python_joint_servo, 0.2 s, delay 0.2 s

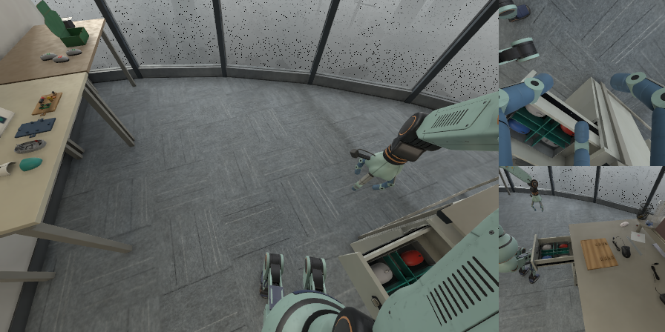R joints 19 13 111 6 45 25, 397 -140 311, 0 1 -100, 67 -74 -1, 69, tips 0 -42 147, 37 21 147, -37 21 147. Torso joints 146. Base. Head 9 57. Camera 52 222 845, 54 9 -84, 16 -99 0
arm.servo_j([0.339, 0.233, 1.936, 0.104, 0.793, 0.429])
arm.gripper.move(0.069)
arm.move_thumb(0.000, -0.042, 0.147)
arm.move_index(0.037, 0.021, 0.147)
arm.move_middle(-0.037, 0.021, 0.147)
torso.move(0.146)
base.move(0.000, 0.000, 0.000)
head.move(0.160, 0.989)

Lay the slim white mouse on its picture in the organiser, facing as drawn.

arm.servo_j([0.341, 0.234, 1.935, 0.104, 0.794, 0.427])
arm.move_thumb(0.000, -0.043, 0.147)
arm.move_middle(-0.036, 0.021, 0.147)
base.move(0.114, 0.043, -0.137)
